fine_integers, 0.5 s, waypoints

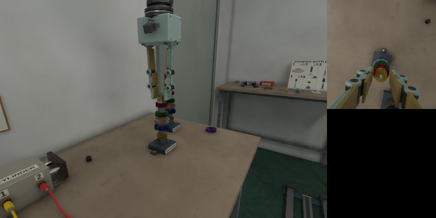R 628 -436 221, 0 0 -100, 100 6 0, 40. Camera 266 49 351, 56 -77 -30, -81 -58 -2
62778,-43573,22135,21481,22921,-11,4016

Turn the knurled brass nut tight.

62760,-43571,22135,10887,29465,-8,4020
